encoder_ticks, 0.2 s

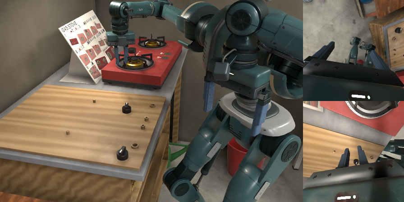R joints 85 99 -74 128 -83 98 131, 290 -408 162, 0 0 -100, -98 19 0, 25. L joints 120 69 -89 126 -63 106 -107, 315 272 269, 0 0 -100, 22 -98 0, 110. Torso joints 343. Base. Camera 699 643 586, -41 -78 -48, -89 46 0
3011,3172,1204,3504,1105,3162,3536,25,3416,2838,1031,3483,1326,3259,832,110,343,0,0,2048

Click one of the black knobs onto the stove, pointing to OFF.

2998,3086,1211,3517,1097,3160,3452,25,3416,2839,1031,3483,1326,3259,832,110,343,0,0,2048
